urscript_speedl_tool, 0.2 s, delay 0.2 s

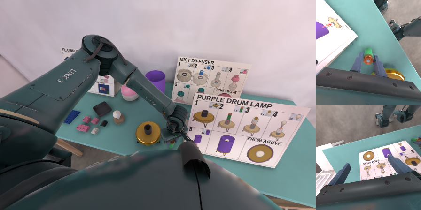R 419 217 67, 0 100 0, -97 0 25, 110. L 68 516 216, 0 100 0, -92 0 -39, 31. Base. Head 14 49. Camera 573, 0 75 66, 100 0 0

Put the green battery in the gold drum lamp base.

speedl(in_tool([0.000, 0.000, 0.000, 0.00, 0.00, 0.00]), a=5) # right
rq_move(0) # right
speedl(in_tool([0.000, 0.000, 0.000, 0.00, 0.00, 0.00]), a=5) # left
rq_move(207) # left
set_base([0.000, 0.000, 0.00])
set_head([0.00, 0.00])
